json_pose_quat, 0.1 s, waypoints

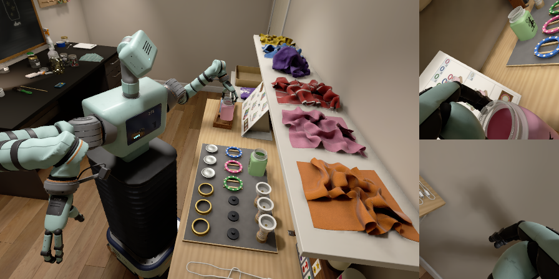R 358 -459 322, 0 0 -100, 50 -87 0, 81, tips 13 -10 103, 18 89 104, 3 90 105. L 151 602 188, 1 0 -100, -100 -3 -1, 61, tips 13 -3 105, 20 -79 107, 5 -75 105. Base. Camera 759 -533 852, -42 67 -61, 81 58 7
{"right": {"position": [0.358, -0.459, 0.322], "rotation": [0.000, -0.966, -0.259, 0.000], "gripper": 0.081, "thumb": [0.013, -0.010, 0.103], "index": [0.018, 0.089, 0.104], "middle": [0.003, 0.090, 0.105]}, "left": {"position": [0.151, 0.602, 0.188], "rotation": [0.003, -0.718, 0.696, -0.005], "gripper": 0.061, "thumb": [0.013, -0.003, 0.105], "index": [0.020, -0.079, 0.107], "middle": [0.005, -0.075, 0.105]}, "base": [0.000, 0.000, 0.000]}

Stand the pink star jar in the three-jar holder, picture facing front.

{"right": {"rotation": [0.001, -0.965, -0.264, 0.000]}, "left": {"position": [0.130, 0.613, 0.168], "rotation": [0.001, -0.716, 0.698, -0.002], "gripper": 0.046, "thumb": [0.013, -0.029, 0.103], "index": [0.020, -0.074, 0.108], "middle": [0.005, -0.063, 0.103]}}
